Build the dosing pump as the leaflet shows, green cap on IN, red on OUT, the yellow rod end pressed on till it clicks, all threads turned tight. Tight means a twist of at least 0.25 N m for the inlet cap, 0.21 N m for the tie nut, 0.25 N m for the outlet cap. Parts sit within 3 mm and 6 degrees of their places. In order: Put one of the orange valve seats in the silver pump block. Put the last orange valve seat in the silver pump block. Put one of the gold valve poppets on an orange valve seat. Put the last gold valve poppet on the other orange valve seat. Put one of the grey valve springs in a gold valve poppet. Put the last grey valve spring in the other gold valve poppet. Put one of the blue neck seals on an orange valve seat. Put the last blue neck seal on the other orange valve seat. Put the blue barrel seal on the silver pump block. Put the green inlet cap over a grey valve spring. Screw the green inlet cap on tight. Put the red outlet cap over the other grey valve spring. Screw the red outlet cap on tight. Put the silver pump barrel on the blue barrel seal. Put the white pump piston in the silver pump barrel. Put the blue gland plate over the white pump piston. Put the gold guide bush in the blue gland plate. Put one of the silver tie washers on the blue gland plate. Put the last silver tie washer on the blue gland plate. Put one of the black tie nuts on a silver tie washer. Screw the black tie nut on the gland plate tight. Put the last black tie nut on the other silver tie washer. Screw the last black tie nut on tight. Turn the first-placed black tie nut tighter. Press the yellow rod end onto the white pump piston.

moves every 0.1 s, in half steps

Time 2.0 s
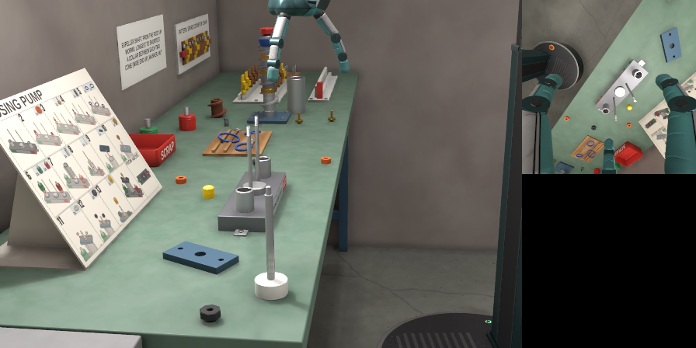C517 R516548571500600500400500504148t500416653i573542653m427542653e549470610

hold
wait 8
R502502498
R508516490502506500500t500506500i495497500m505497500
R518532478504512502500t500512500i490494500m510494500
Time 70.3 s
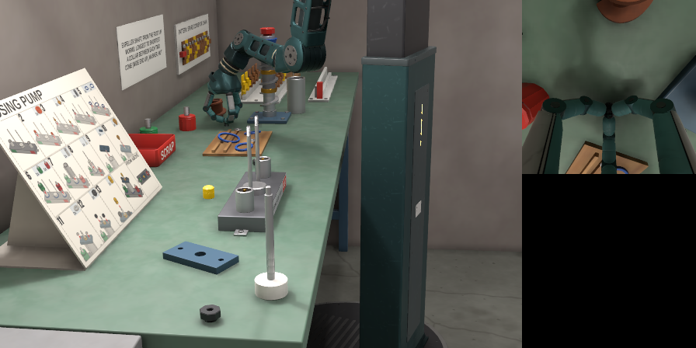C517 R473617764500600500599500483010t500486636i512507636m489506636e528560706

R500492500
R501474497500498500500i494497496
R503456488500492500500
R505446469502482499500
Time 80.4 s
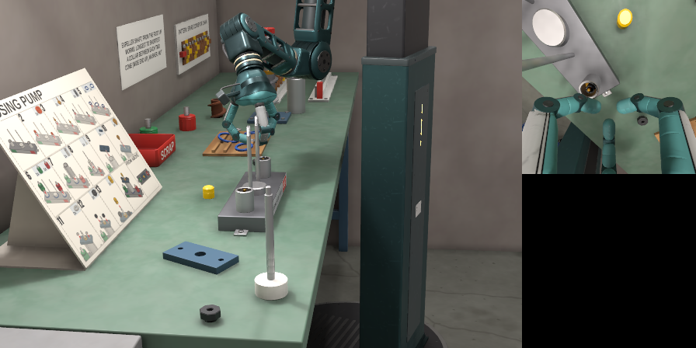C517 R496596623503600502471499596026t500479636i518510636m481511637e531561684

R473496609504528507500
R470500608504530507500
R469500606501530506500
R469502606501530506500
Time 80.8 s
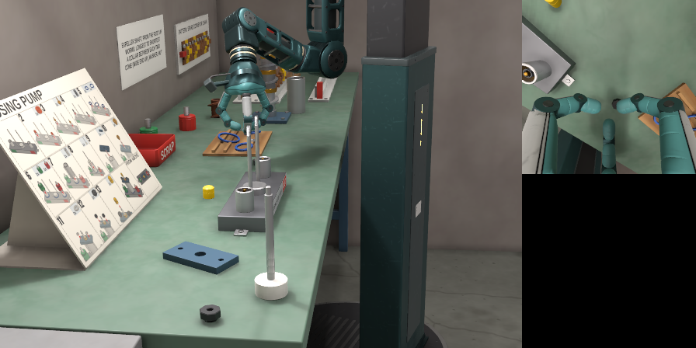C517 R490595646499600502493498600026t500479636i518511636m481511637e541562694

R468504609503530505500
R468504609503530505500
R468502607503530505500
R466502608502530504500
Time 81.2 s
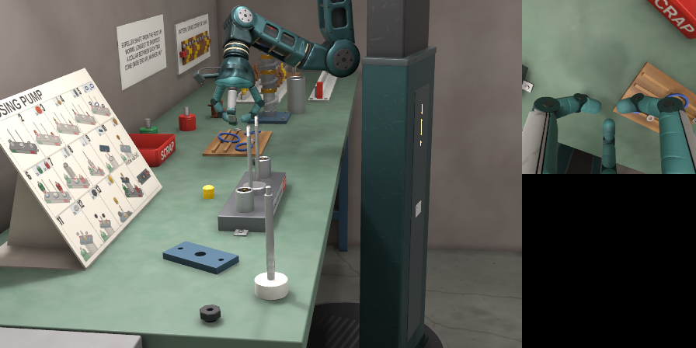C517 R483595669496600503515498599026t500479636i518511636m481511637e549561693

R464502609502530504500
R463500607502530504500
R462500605502530504500
R460500606501530502500
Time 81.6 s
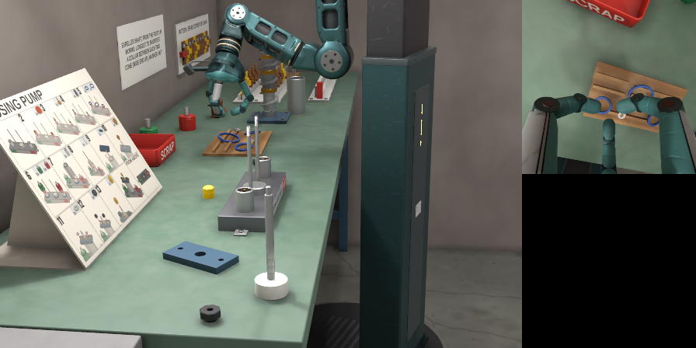C517 R475595692494600503537499593026t500479636i518511636m481511637e544562690

R459500607501530502500
R457498608499530503500
R456498606499530503500
R456498606501530502500
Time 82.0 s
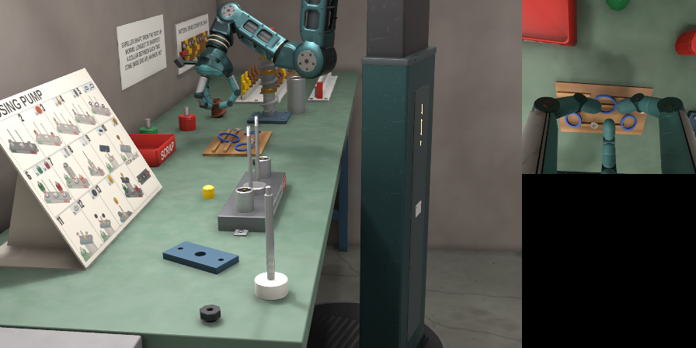C517 R467595715494600503557501582026t500479636i518511636m481511637e532562695

R455496604501530502500
R455496604499530503500
R456498602498530501500
R456500602498530501500
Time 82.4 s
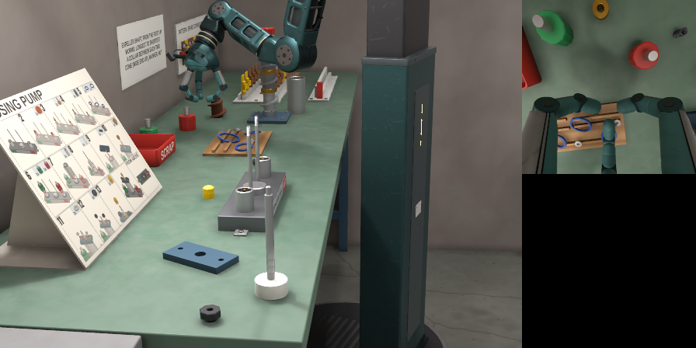C517 R457595738494600503574503567026t500479636i518511636m481511637e521559707

R454502602499528503500
R454504602499528503500
R456510602498530501500
R457518599498530501500
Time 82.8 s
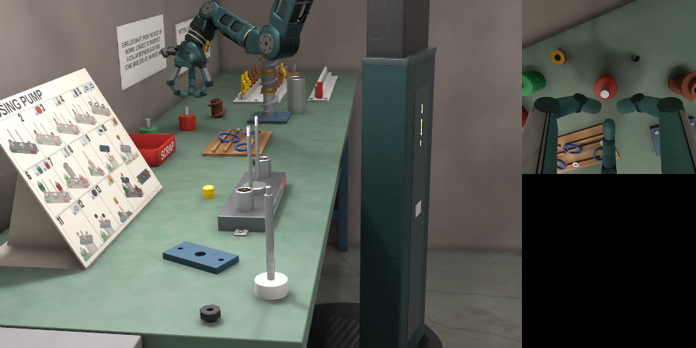C517 R447596760494600502587505549026t500479636i518511636m481511637e511552721

R459530589499526503500
R465540575499522503500
R477544549501512502500
R489540523
